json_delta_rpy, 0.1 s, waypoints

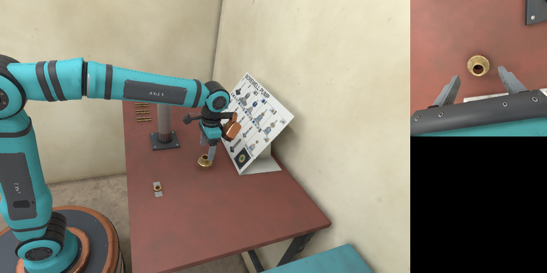R 648 187 84, 0 0 -100, -28 96 0, 80. Camera 559 -475 624, 9 81 -58, 99 -4 11

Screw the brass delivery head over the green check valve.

{"arm": {"position": {"x": 0.1, "y": -0.5, "z": -6.2}, "rotation": {"roll": -0.1, "pitch": 0.1, "yaw": -0.5}}}
